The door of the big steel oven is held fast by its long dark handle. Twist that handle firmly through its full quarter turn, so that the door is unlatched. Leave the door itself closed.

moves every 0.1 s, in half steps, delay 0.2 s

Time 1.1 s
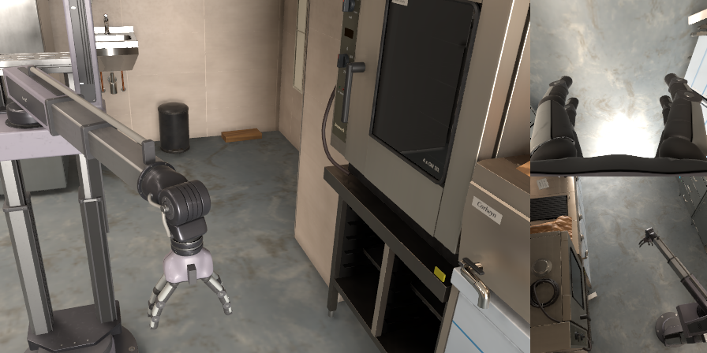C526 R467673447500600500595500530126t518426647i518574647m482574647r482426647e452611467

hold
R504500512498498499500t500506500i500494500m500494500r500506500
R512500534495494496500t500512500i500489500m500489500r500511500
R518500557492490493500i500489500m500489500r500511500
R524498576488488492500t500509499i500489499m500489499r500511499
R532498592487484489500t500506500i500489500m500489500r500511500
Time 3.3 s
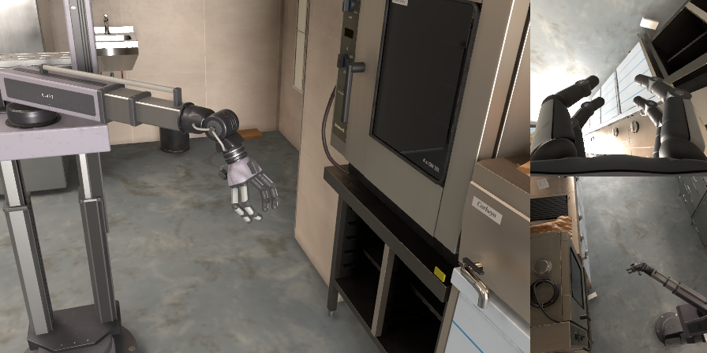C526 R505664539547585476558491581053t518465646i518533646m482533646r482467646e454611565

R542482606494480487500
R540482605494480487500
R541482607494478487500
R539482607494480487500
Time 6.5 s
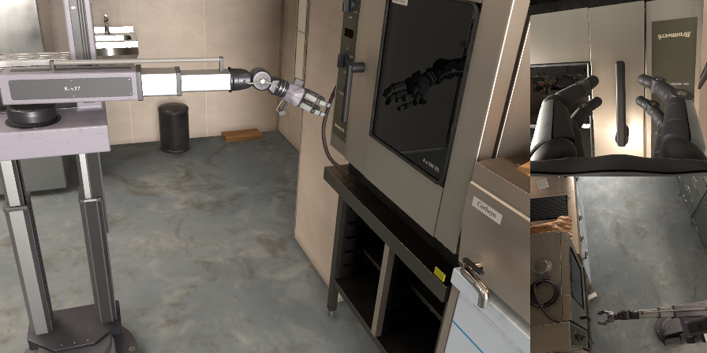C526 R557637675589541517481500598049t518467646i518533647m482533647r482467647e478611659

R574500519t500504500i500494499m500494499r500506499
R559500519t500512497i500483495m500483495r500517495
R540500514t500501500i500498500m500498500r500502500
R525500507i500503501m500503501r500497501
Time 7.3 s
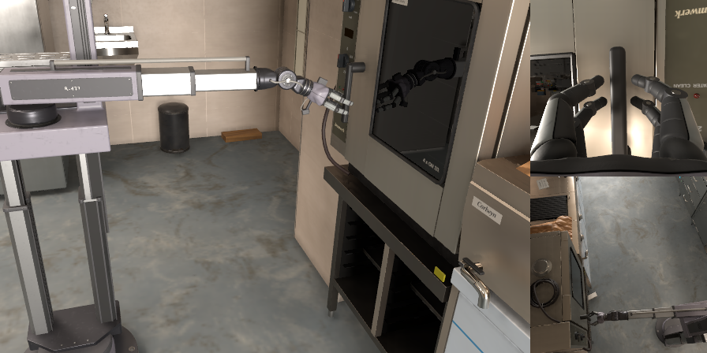C526 R576637680589541517481500598039t518472647i518527646m482527646r482472646e496611664

Rt500503500i500498500m500498500r500502500
Rt500509500i500492500m500492500r500508500
Rt500512500i500489500m500489500r500511500
Rt500512500i500488500m500488500r500511500
Rt500506500i500495500m500495500r500505500
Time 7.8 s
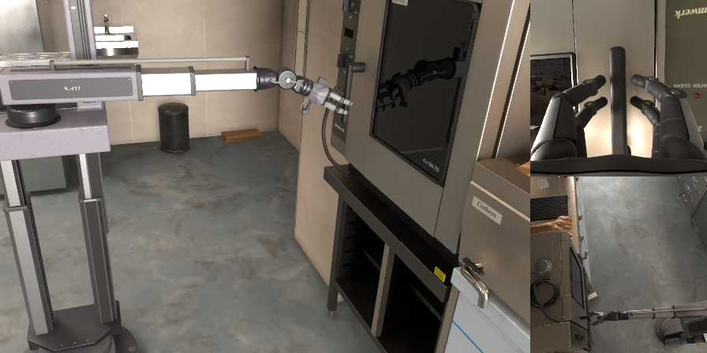C526 R576637680589542517481500598026t518479647i518522646m482522646r482478646e496611664

Rt500499499i500501500m500501500r500505500
Rt500509496i500491496m500490496r500508497
Rt500519492i500476489m500475489r500523490
Rt500528487i500464481m500463480r500534481
Rt500531483i500460476m500458475r500539476
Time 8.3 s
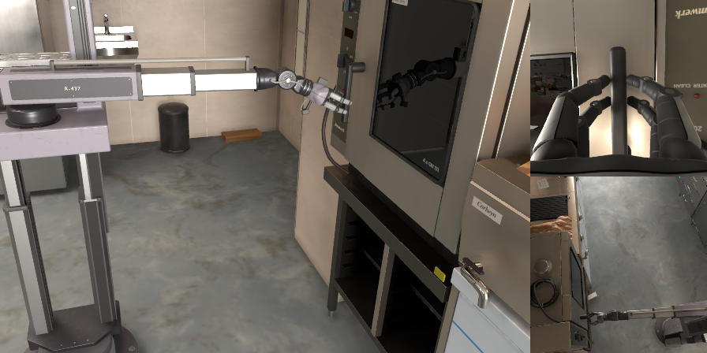C526 R576637680589542517481500598018t518482647i518517646m482518646r482484646e496611664

hold
R501498492494500498500t500530484i500462478m500460477r500538477
R504498482484500497500i500463478m500461477r500537477
R509496469472500495500
R512494460467502493500
R513490456463502491500
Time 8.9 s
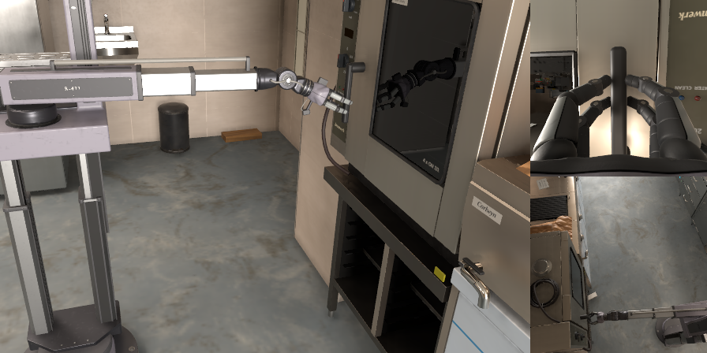C526 R576637678590541515481508598017t519483646i518517646m482518646r482484646e497611663

R513486458461502491500t500528485m500462478r500536478
R512484460461500491500
R512482460461500491500
R509476461462502489500
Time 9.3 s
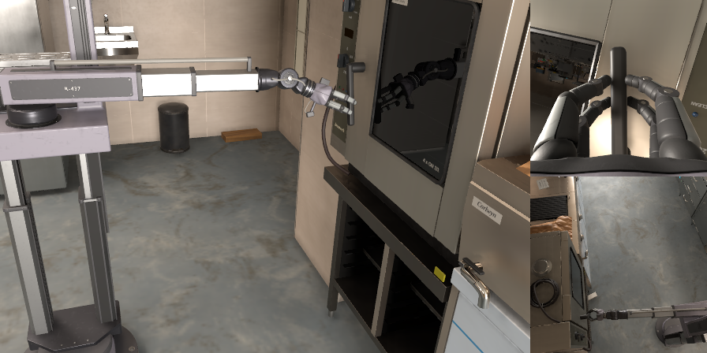C526 R579635669592538504482534592017t519483646i518516646m482518646r482484646e498611661

R508474465463502489500
R507472468463500489500
R506470470463500489500
R506466470462502489500
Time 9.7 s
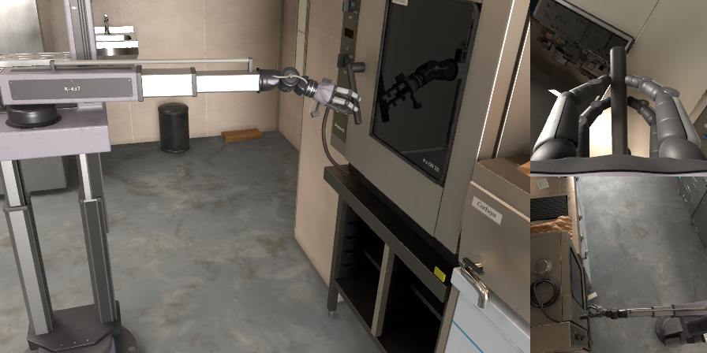C526 R582630661595531495485559580017t519483646i518517646m482518646r482485645e499611659

R505464474462502489500
R504464476463500489500
R503462478464500487500
R502462482465500486500
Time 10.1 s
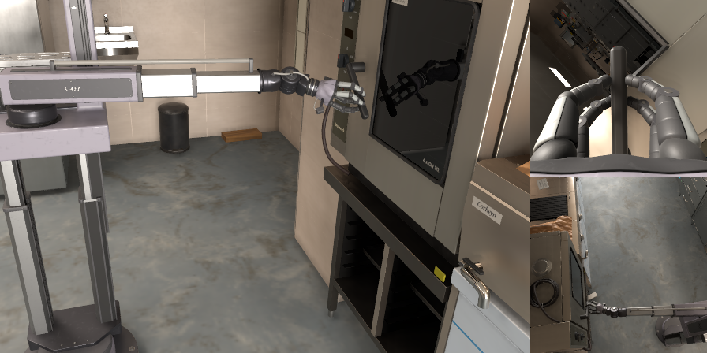C526 R584624654597521488490579561017t519483646i518517646m482518646r482485645e499611656

R503460484465502486500
R503458486465502486500
R502458488465502486500
R501456492465502484500
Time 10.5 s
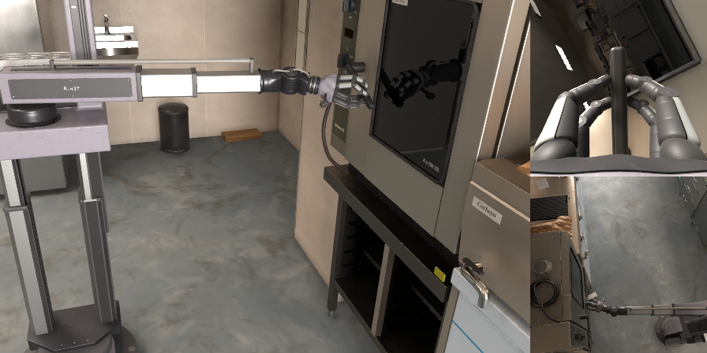C526 R585616650599508485498592538017t519483646i518517646m482518646r482485645e500611655

R500456494465502484500
R499460497469500485500
R498464499473500486500
R497470501481502489500
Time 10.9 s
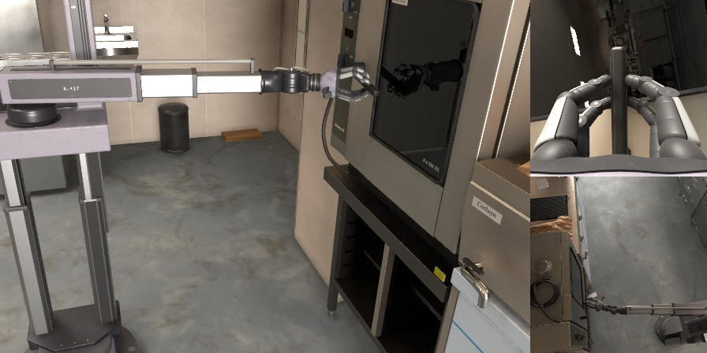C526 R586607648599495485508599514017t519483646i518517646m482518646r482485645e500611653

R497478501486502491500
R497484503
hold
R497490503499502496500
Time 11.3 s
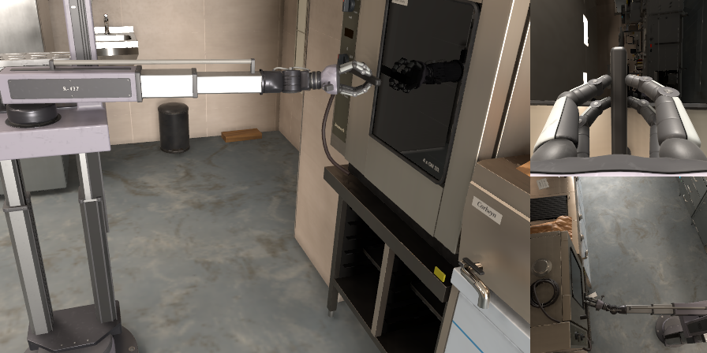C526 R586603648598487486513599501017t519484646i518517646m482518646r482485645e500611652

hold
R497490501
R497494501t500520491i500469485m500469486r500527486
R496494501t500507497i500488496m500488496r500510496
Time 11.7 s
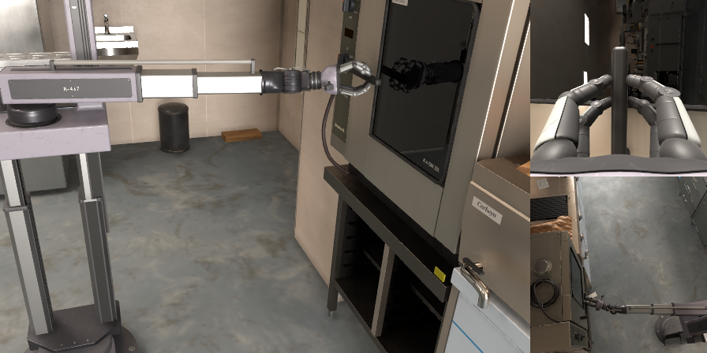C526 R586603648598487486513599501017t519485646i518518646m482519646r482485645e500611652

R494492500t500499500i500500501m500500501r500499500
R494492500i500501500m500501500
Rt500498500i500501500m500501500r500499500
R496496499t500498500i500500499m500500499r500498500
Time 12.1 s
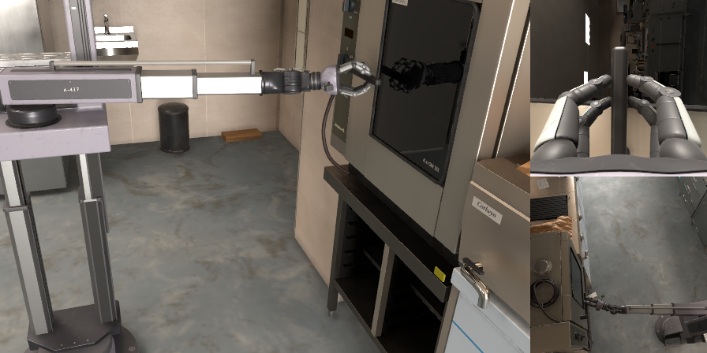C526 R586603648598486486514599500021t519483646i518520647m482521647r482484646e500611652

R494498498t500494500i500502499m500503499r500493500
Rt500488500i500509499m500509499r500487501
R492498497t500484500i500517499m500516499r500483501
R487500495t500482500i500520499m500519499r500480500
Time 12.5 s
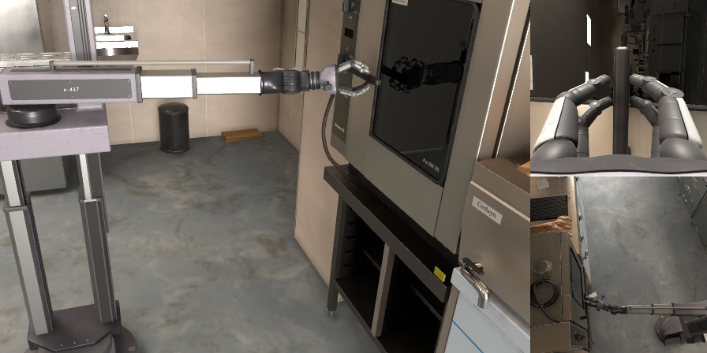C526 R585602648598485486515599500029t519479646i518524647m482525647r482480646e500611652

R477500492t500486500i500514500m500513500r500484500
R460500488i500507500m500506500
R443500482
R424500476
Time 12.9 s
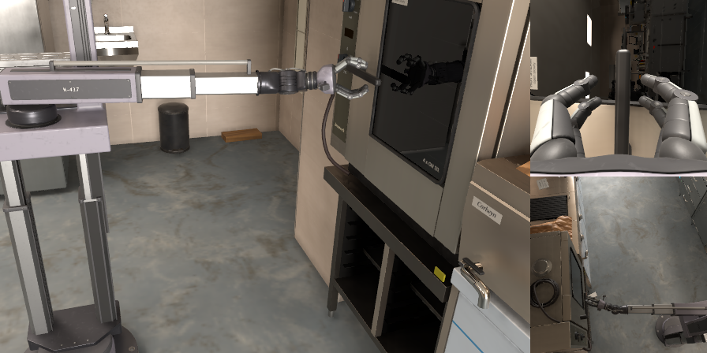C526 R581602646598485486515599500067t519460647i518543646m482543646r482460647e495611651

R412500472
R410500473
R418500474
R433500479
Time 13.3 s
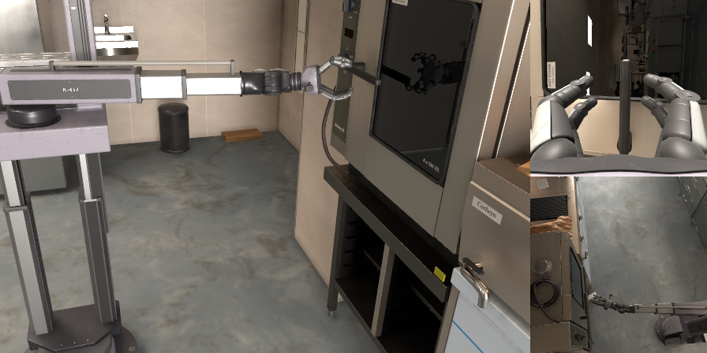C526 R565602641598485486515599500069t519458647i518543646m482543646r482457647e478611646

R453500484
R477500492
R492500497
hold
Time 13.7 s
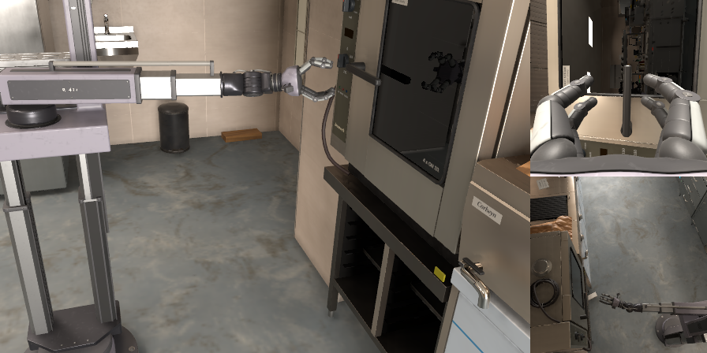C526 R553602637598485486515599500070t519458647i518543646m482543646r482457647e467611643

hold
hold
hold
hold
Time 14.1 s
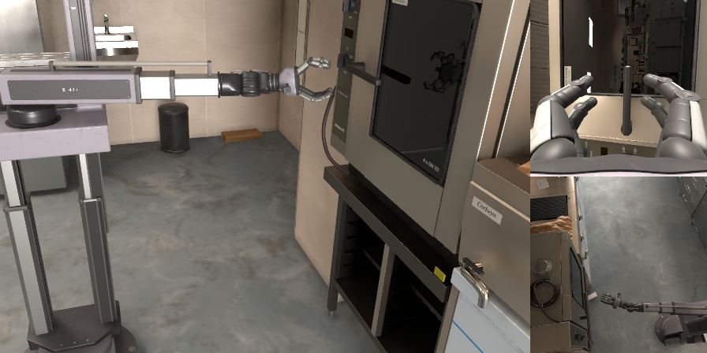C526 R552602637598485486515599500070t519458647i518543646m482543646r482457647e467611643

hold
hold
hold
hold
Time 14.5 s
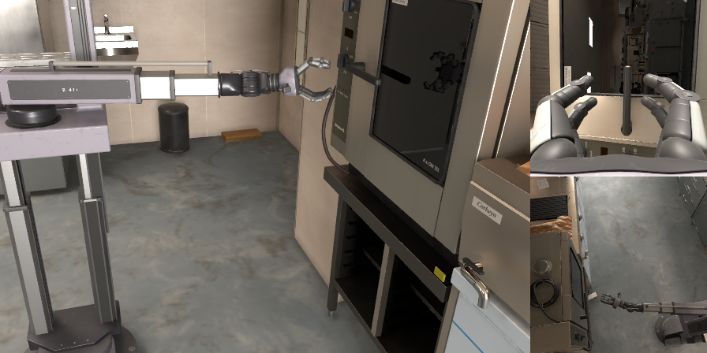C526 R552602637598485486515599500070t519458647i518543646m482543646r482457647e467611643

done
